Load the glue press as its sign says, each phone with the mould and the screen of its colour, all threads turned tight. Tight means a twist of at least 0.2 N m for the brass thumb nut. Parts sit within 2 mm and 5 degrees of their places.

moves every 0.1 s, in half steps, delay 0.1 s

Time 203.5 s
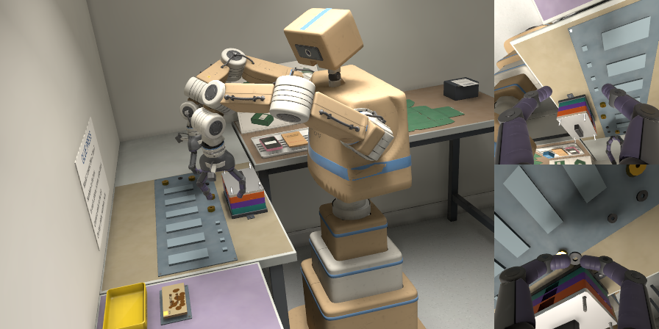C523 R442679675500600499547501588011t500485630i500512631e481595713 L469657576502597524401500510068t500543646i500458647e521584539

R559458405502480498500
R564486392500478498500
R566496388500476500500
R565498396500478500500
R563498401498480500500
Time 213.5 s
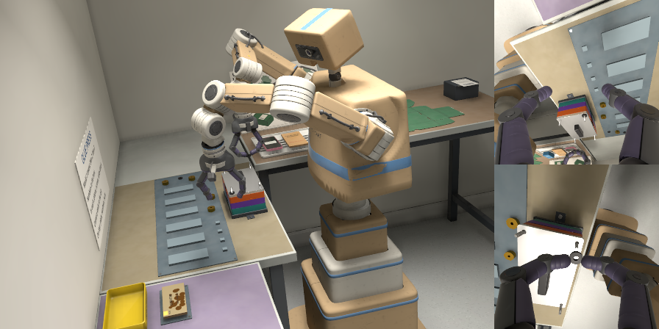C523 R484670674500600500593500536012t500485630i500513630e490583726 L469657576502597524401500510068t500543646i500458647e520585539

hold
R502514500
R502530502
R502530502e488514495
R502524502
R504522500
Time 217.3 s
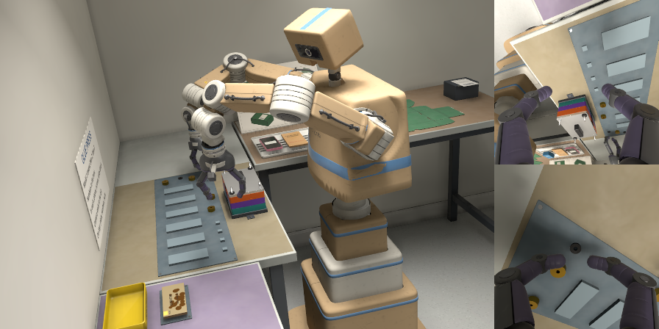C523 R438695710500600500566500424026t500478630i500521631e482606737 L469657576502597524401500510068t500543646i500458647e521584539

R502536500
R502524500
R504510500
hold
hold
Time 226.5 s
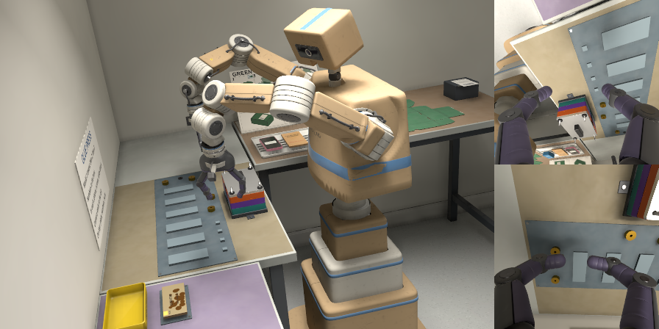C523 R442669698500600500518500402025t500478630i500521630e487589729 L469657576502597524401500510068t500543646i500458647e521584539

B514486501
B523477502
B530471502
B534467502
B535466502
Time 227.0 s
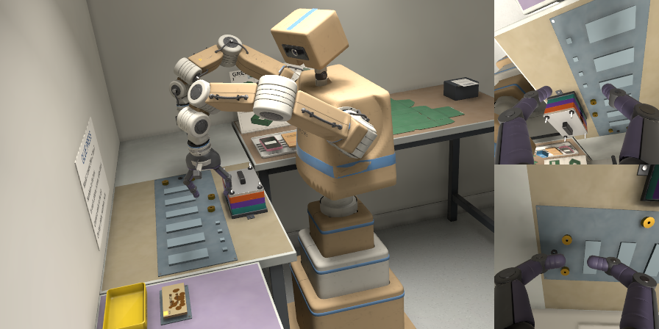C523 R430669706500600500518500402025t500478630i500521630e476589735 L457657584502597524400500510068t500543646i500458647e511585546

B533468502
B526475501
B518482501
hold
hold
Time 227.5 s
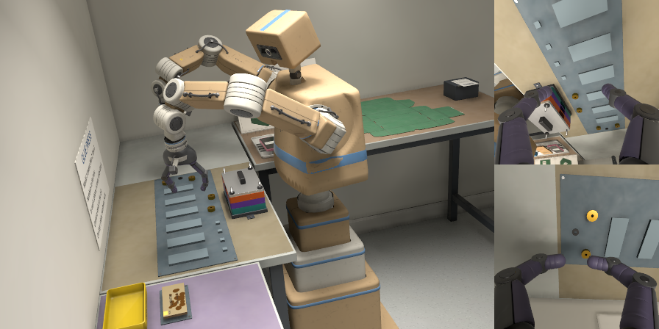C523 R414669716500600500519500402025t500478630i500521630e459588747 L441657595502597524400500509068t500543646i500458647e494584557

hold
hold
hold
hold
hold
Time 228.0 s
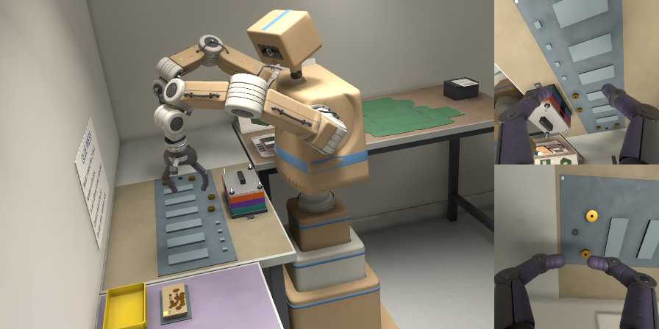C523 R414669716500600500519500402025t500478630i500521630e459589747 L442657594502597524400500509068t500543646i500458647e494584558

hold
hold
hold
R502522500
R500550500
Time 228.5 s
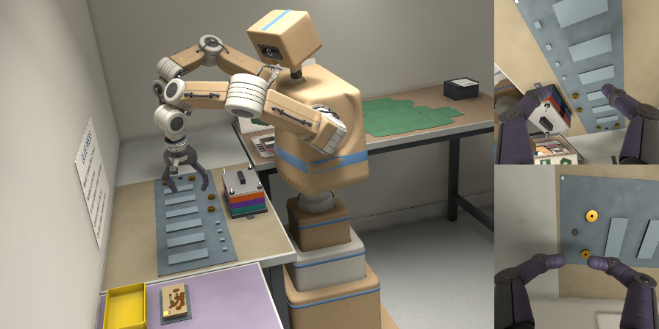C523 R414670715500600500519500402025t500478630i500521630e458590747 L442657594502597524400500509068t500543646i500458647e494584558

R500574502
R500584502
R500580502
R500566502
R502546500
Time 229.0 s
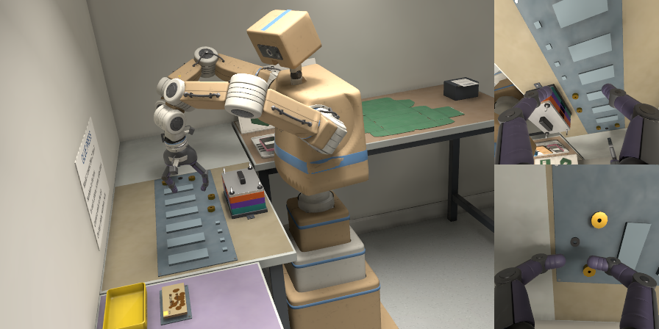C523 R414689716501600500519500402025t500478630i500521630e454599748 L442657594502597524400500509068t500543646i500458647e494584558

R502528500
R502512500
hold
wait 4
R504496498
hold
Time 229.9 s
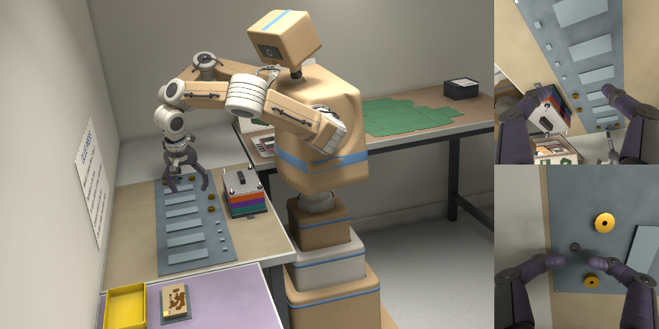C523 R413695716500600500519500402025t500478630i500521630e452604749 L442657594502597524400500509068t500543646i500458647e494584558

hold
hold
R502516504
R500534506
R500536506
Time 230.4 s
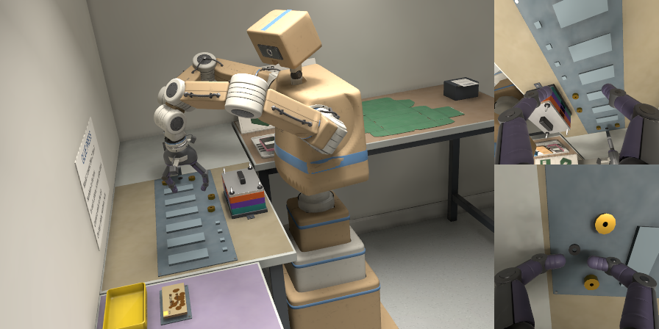C523 R414698716500600500519500402025t500478630i500521630e452604749 L442657594502597524400500509068t500543646i500458647e494584558

R502526502498498502500
R504512500
R504502500500500500500
hold
hold
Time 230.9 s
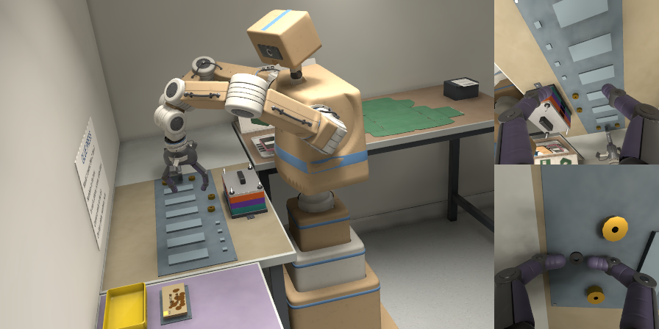C523 R413703716500600500519500402025t500478630i500521630e451608749 L442657594502597524400500509068t500543646i500458647e494584558

hold
Rt500506499i500495500
hold
R500496502t500505500
Rt500503500i500495500
Ri500495500
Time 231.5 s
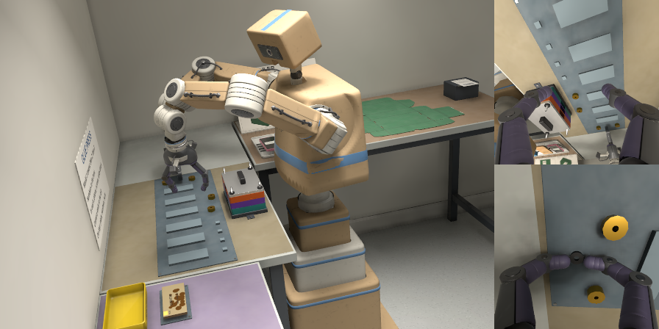C523 R413703716500600500519500402014t500484630i500515630e451608749 L442657594502597524400500509068t500543646i500458647e494584558

Rt500502500i500495500
Rt500499500i500499500
Rt500501499i500497498
Rt500503498i500494497
R504494500
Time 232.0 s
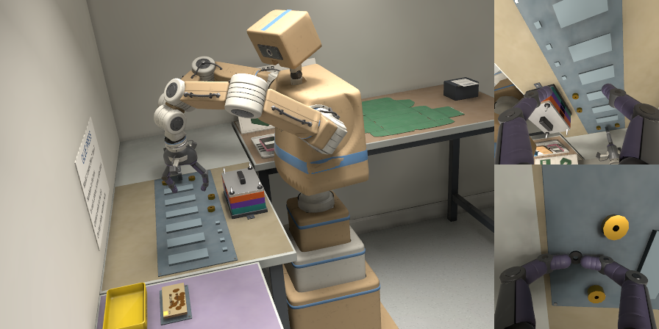C523 R413703716500600500519500402011t500485630i500512630e451608749 L442657594502597524400500509068t500543646i500458647e494584558

R504490500i500495498
R502484500
R504478498
R513466489500494500500
R527456479500486500500
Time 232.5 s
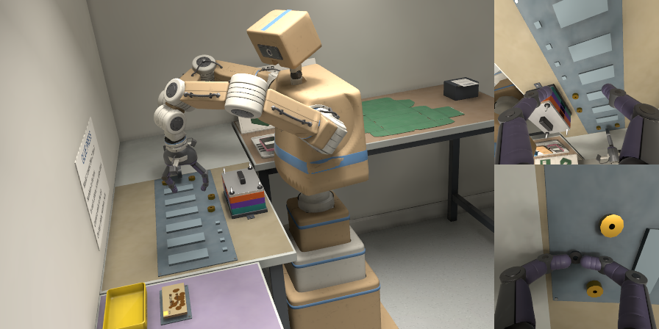C523 R414698716500600500521500402011t500485630i500512631e451606750 L442657594502597524400500509068t500543646i500458647e494584558

R546450460500472500500
R563448441500462500500
R574450430500456500500
R582450424500450500500
R584452421500450498500
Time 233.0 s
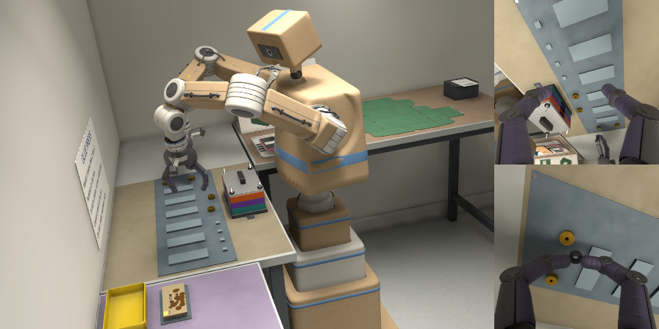C523 R428687702499600500549500413011t500485630i500512631e454598747 L442657594502597524400500509068t500543646i500458647e494584558

R584452423500450498500
R584452423500450498500
R582454424500450498500
R578458428500454498500
R569462436500458498500
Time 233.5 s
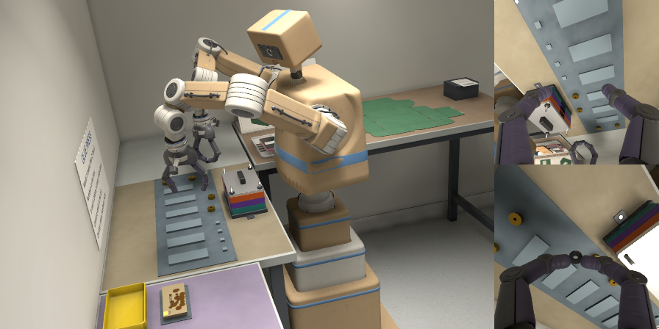C523 R449675682499600500582501443011t500485630i500512631e456588735 L442657594502597524400500509068t500543646i500458647e494584558

R559470445500464498500
R548478457500472498500e516480459
R535490472498482498500
R521500483498488500500
R510504493
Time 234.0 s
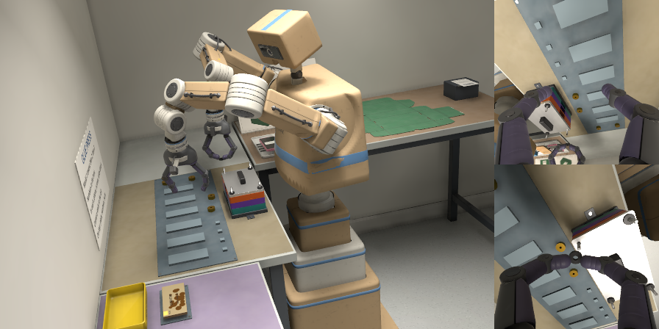C523 R461670670500600500594500466011t500485630i500512631e461582723 L442657594502597524400500509068t500543646i500458647e494584558

hold
R502498502500500498500
hold
hold
hold
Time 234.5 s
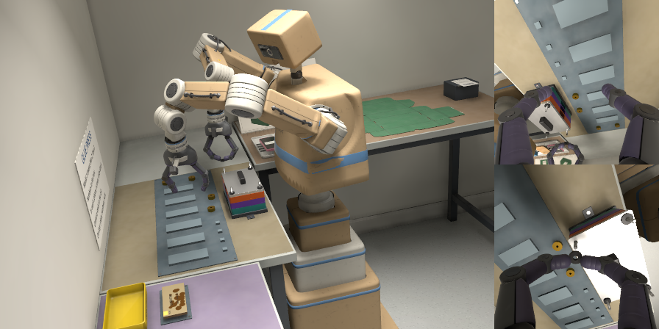C523 R462670669500600500595500468011t500485630i500512631e460583722 L442657594502597524400500509068t500543646i500458647e494584558

hold
R502498504
R500498504
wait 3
R504514502
R504530502500500502500
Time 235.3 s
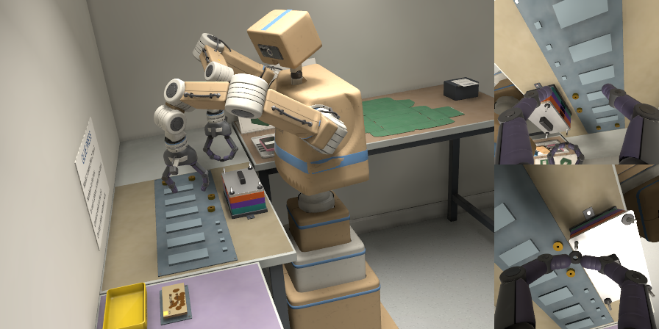C523 R462670670500600500595500468011t500485630i500512631e460584722 L442657594502597524400500509068t500543646i500458647e494584558

R504532502
R504524502
R502522502
R502524502
R502524502
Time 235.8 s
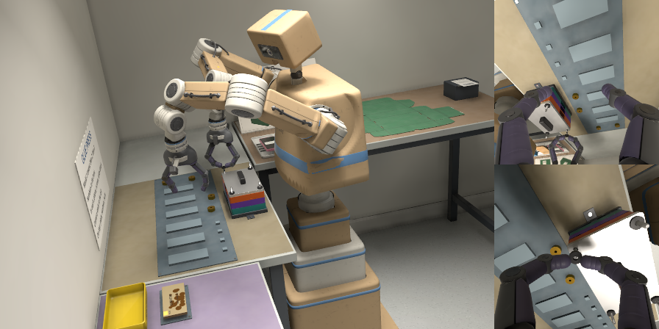C523 R462678670500600500595500468011t500485630i500512631e457588720 L442657594502597524400500509068t500543646i500458647e494584558

R502520502
R502510502
hold
R502498502
hold
hold
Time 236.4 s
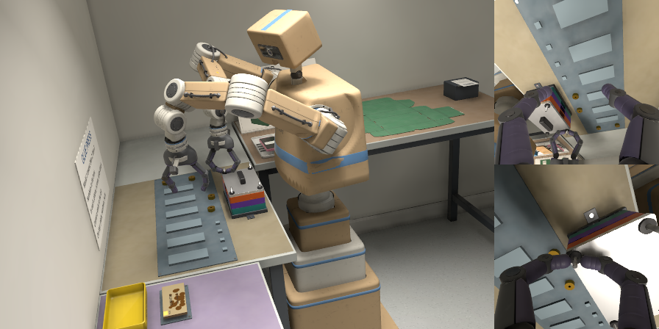C523 R462682670500600500595501468011t500485630i500512631e456590719 L442657594502597524400500509068t500543646i500458647e494584558

Rt500502499i500497499
Rt500499500i500499500
R502496502t500498500i500502500
R502490502t500495500i500505500
R502474502t500494500i500509500
R502460502
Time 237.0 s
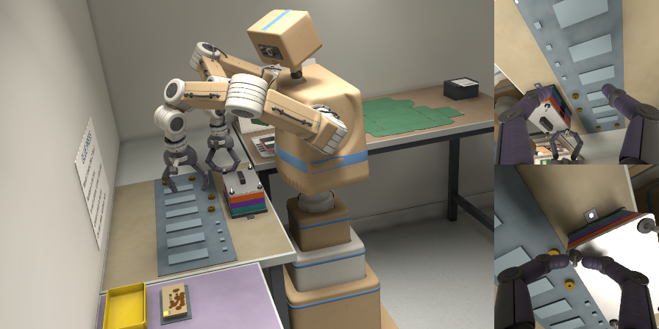C523 R462680670499600500595501468019t500480630i500516631e457589720 L442657594502597524400500509068t500543646i500458647e494584558

R502454502t500498500
R502456502
R502464500
R502474502
R502486502
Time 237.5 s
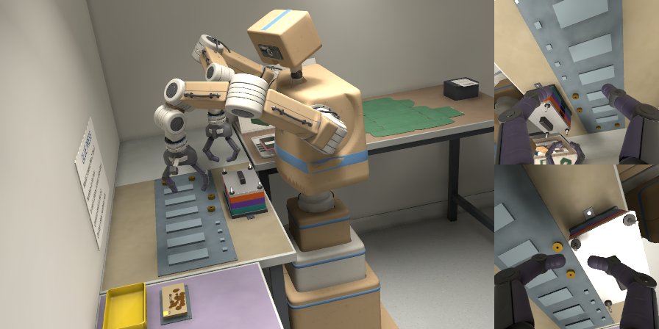C523 R462670670499600500595501468026t500478630i500521631e460584722 L442657594502597524400500509068t500543646i500458647e494584558

hold
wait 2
Rt500494506i500506506
Rt500480515i500522515
Rt500461516i500541516
Rt500457509i500545509
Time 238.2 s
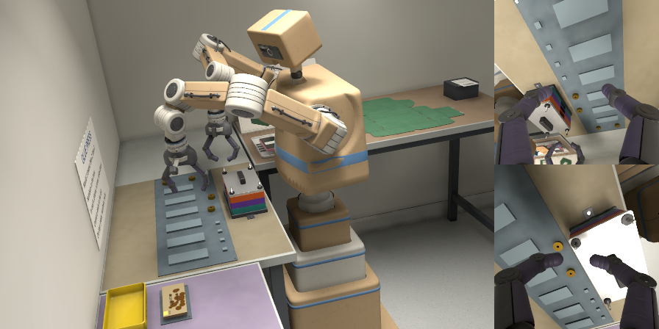C523 R462670670500600500595501468052t500465641i500534642e460583722 L442657594502597524400500509068t500543646i500458647e494584558

Rt500472502
Rt500484498i500516498
Rt500493499
hold
hold
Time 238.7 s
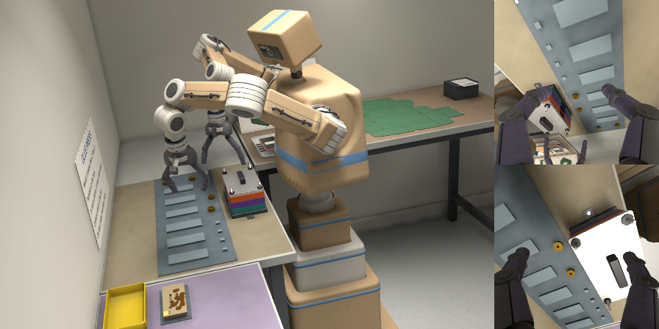C523 R462670670500600500595501468126t500426646i500573647e460583722 L442657594502597524400500509068t500543646i500458647e494584558

R483498513498492500500t500508500i500491500e501498514
R459498526500482500500t500513500i500488500
R436508541500474500500i500488500
R419522550500466500500t500509500i500489500
R407530557500462502500t500506500i500489500
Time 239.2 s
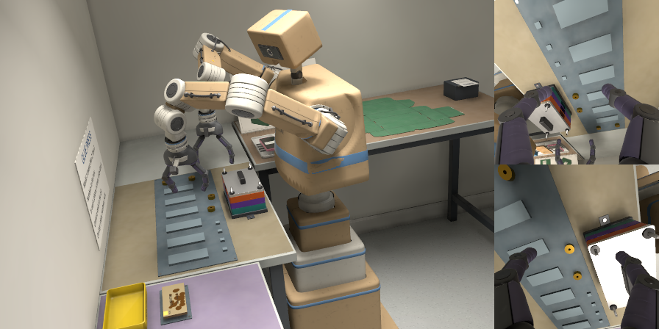C523 R452671675500600500598500482106t500438646i500561647e459584727 L442657594502597524400500509068t500543646i500458647e494584558

R401532559500460502500t500505500i500489500
R403532559500460502500t500505500i500489500
R401534561500458502500t500507500i500489500
R401534559500458502500t500508500i500488500
R401532559500458504500t500508500i500488500
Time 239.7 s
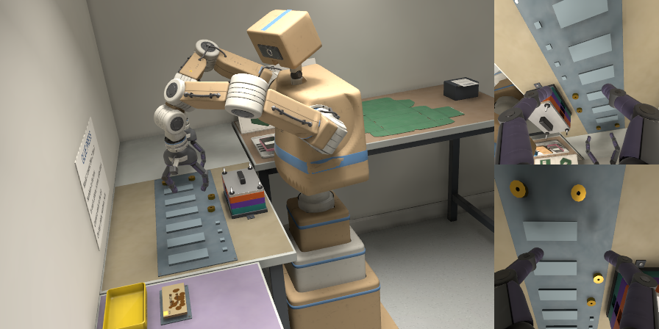C523 R423682692501600499598499522077t500449647i500543647e454592734 L442657594502597524400500509068t500543646i500458647e494584558

R407530555500460504500t500508500i500488500e477546491
R418528548500466504500t500508500i500488500e475552485
R436528539500472502500t500508500i500495500e479548479
R452524531500478502500t500509500i500494500e483542477
R471522518500486502500t500512500e487536481
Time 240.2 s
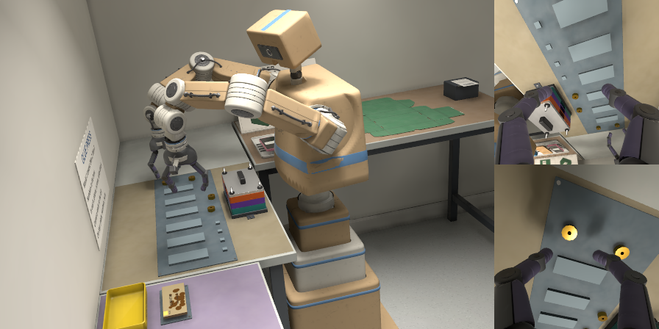C523 R403690704501600499587500549051t500462647i500530647e449603732 L442657594502597524400500509068t500543646i500458647e494584558

R486518509500492502500t500512500e489532487
R496510504t500503499i500493499e493520490
Rt500504500i500499500
Rt500502500
Rt500503500
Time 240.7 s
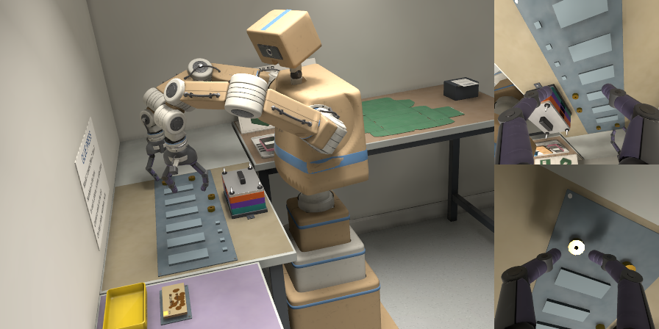C523 R401692706500600499585500552036t500471646i500524647e448606731 L442657594502597524400500509068t500543646i500458647e494584558

hold
hold
R504498500
R506498500
hold
R504496500
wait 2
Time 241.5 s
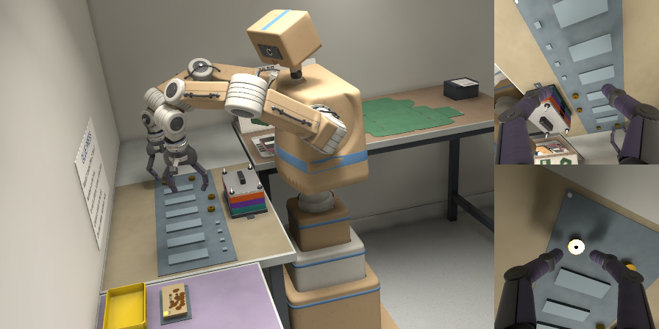C523 R401692705500600499586500552036t500473646i500526647e448606731 L442657594502597524400500509068t500543646i500458647e494584558

R502514502502500500500
R502530504
R502530504
R502520502
R502510502
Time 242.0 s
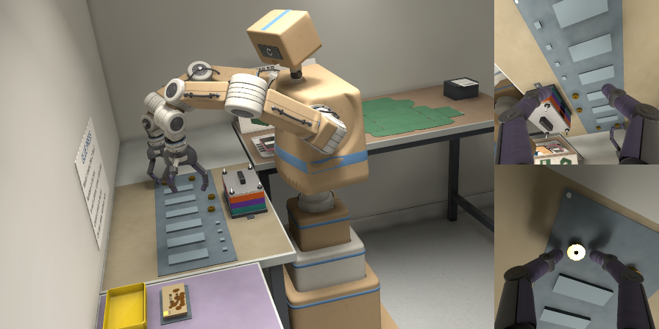C523 R401698706500600500586500552036t500473646i500526647e447610730 L442657594502597524400500509068t500543646i500458647e494584558

hold
hold
hold
Rt500505500i500495500 L501502512498482500500t500488500i500512500
R504496502 L499506524494462500500
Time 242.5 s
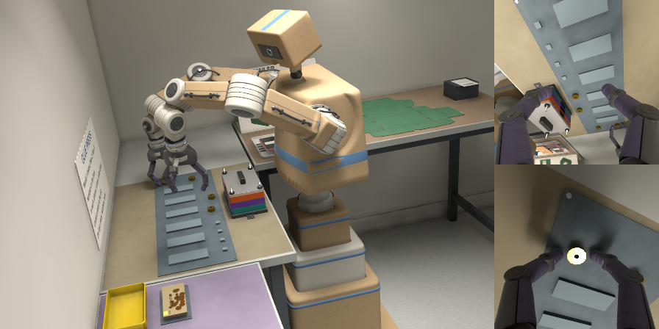C523 R400699706500600500586500552035t500473646i500526647e447610730 L442657594502597524400500508067t500542646i500458647e494584558

Rt500505500i500495500 L496512538492442498500t500488500i500512500
Rt500505500i500495500 L494516546490426499500t500498500i500503500
R502498502t500505500i500495500 L493518552488414497500t500494499i500509498e472502546
Rt500505500i500495500 L491518557488408495500t500498499i500503499e469496566
Rt500502499i500496499 L491518559489408491500t500493499i500510498e468496580
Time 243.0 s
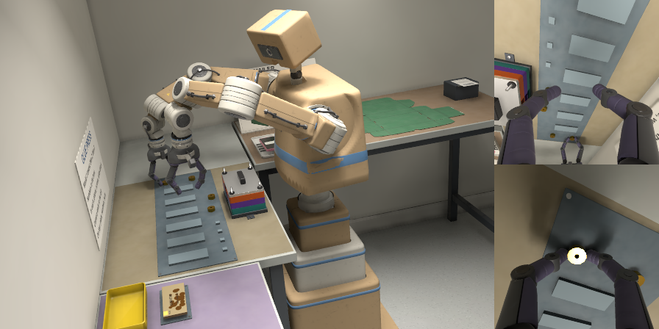C523 R400699706500600500586500552021t500481646i500519647e447610730 L439662605492599513414500448039t500529646i500473646e490586562

Rt500506497i500489496 L489518557493408490500t500499500i500502500e467502586
Rt500511495i500482492 L489518553493412490500t500494499i500509498e473504586
Rt500513495i500480492 L491518549495418490500t500501501i500497501e474512581
Rt500513495 L494514538498432492500e482514567
L496510532500444494500t500503501e485514555
